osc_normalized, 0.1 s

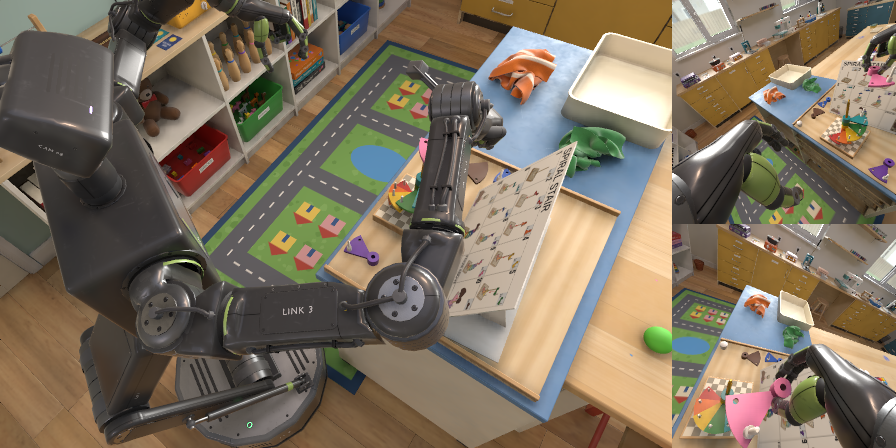R 601 -155 1102, 0 19 -98, 100 8 1, 23, tips 14 27 124, 24 65 125, 6 66 125, -10 43 56, -22 42 51. L 416 208 1153, 1 -33 -94, -100 1 -1, 63, tips 15 -8 125, 24 -86 126, 6 -86 125, -10 -40 66, -21 -39 59. Base. Camera 138 -539 1713, 23 49 -84, 86 -51 -6

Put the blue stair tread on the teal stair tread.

[0.009, 0.014, -0.002, -0.005, 0.004, -0.002, 0.83, 0.000, 0.000, 0.000, 0.000, 0.000, 0.000, 0.000, 0.000, 0.000, 0.000, 0.000, 0.000, 0.000, 0.000, 0.000, 0.010, 0.014, -0.005, -0.003, 0.002, 0.000, -0.31, 0.000, 0.000, 0.000, 0.000, 0.000, 0.000, 0.000, 0.000, 0.000, 0.000, 0.000, 0.000, 0.000, 0.000, 0.000, 0.060, 0.184, -0.105]
